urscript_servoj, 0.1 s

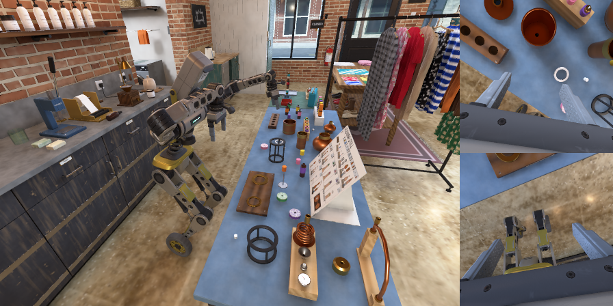R joints 134 41 -95 114 -50 98 -106, 314 -134 282, 0 0 -100, 0 -100 0, 110. L joints 123 72 -103 85 -91 99 41, 457 481 229, 21 12 -97, 51 -86 0, 78. Torso joints 301. Base. Camera 755 -1001 751, -35 78 -51, 92 38 -4
servoj([2.3312, 0.7199, -1.6592, 1.9933, -0.8786, 1.7114, -1.8421]) # right
rq_move(0) # right
servoj([2.1455, 1.2524, -1.7909, 1.4801, -1.5938, 1.7293, 0.7224]) # left
rq_move(74) # left
set_torso([0.301])
set_base([0.000, 0.000, 0.0000])

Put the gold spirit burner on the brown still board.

servoj([2.3299, 0.7206, -1.6598, 1.9924, -0.8795, 1.7115, -1.8439]) # right
servoj([2.1441, 1.2482, -1.7912, 1.4770, -1.5932, 1.7288, 0.7232]) # left
set_base([0.007, 0.000, -0.0462])
